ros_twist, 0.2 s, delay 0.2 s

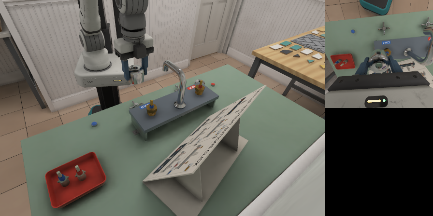R 562 214 1076, 0 0 -100, -42 91 0, 56. Camera 1096 201 1414, -72 15 -68, 16 99 5

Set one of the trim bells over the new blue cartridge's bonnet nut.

twist: {linear: {x: 0.022, y: 0.085, z: -0.154}, angular: {x: 0.00, y: 0.00, z: 0.00}}
gripper: {position: 0.052}
